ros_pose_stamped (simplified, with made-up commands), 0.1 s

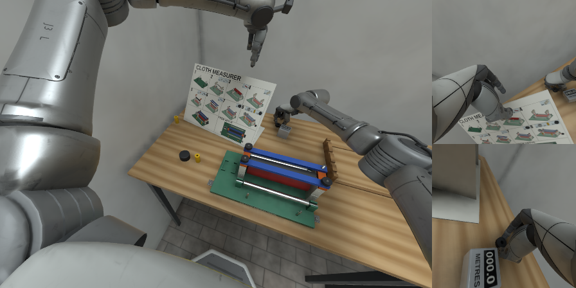R 845 -69 16, 0 0 -100, 70 71 0, 10, tips 16 32 134, 17 69 135, 7 47 73, -11 44 65. L 764 108 342, 0 0 -100, -100 -1 0, 24, tips 14 -23 134, 16 -79 136, 7 -47 80, -11 -43 71. Base. Camera 131 28 542, 63 24 -73, 35 -94 0
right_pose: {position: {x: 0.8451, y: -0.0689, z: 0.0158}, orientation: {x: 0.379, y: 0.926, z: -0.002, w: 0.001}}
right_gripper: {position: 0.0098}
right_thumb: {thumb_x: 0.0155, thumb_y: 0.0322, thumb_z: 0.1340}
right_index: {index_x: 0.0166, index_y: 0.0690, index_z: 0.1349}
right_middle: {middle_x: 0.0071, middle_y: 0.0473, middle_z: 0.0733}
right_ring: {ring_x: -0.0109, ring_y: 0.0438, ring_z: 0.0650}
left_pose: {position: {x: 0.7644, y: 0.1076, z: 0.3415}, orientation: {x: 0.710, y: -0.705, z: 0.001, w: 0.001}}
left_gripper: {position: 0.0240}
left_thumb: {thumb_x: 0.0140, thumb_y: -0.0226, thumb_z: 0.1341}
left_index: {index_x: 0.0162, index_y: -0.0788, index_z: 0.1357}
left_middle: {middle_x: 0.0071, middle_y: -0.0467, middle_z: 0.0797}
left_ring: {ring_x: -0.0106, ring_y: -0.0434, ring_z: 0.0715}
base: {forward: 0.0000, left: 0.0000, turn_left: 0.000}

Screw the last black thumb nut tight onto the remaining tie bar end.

right_pose: {position: {x: 0.8452, y: -0.0685, z: 0.0322}, orientation: {x: 0.379, y: 0.926, z: -0.001, w: 0.001}}
right_gripper: {position: 0.0006}
right_thumb: {thumb_x: 0.0170, thumb_y: 0.0500, thumb_z: 0.1290}
right_index: {index_x: 0.0186, index_y: 0.0534, index_z: 0.1299}
right_middle: {middle_x: 0.0071, middle_y: 0.0473, middle_z: 0.0703}
right_ring: {ring_x: -0.0109, ring_y: 0.0448, ring_z: 0.0620}
left_pose: {position: {x: 0.7648, y: 0.1078, z: 0.3413}, orientation: {x: 0.710, y: -0.705, z: 0.001, w: 0.001}}
left_gripper: {position: 0.0237}
left_thumb: {thumb_x: 0.0138, thumb_y: -0.0225, thumb_z: 0.1341}
left_index: {index_x: 0.0161, index_y: -0.0790, index_z: 0.1349}
left_middle: {middle_x: 0.0071, middle_y: -0.0470, middle_z: 0.0795}
left_ring: {ring_x: -0.0106, ring_y: -0.0430, ring_z: 0.0713}
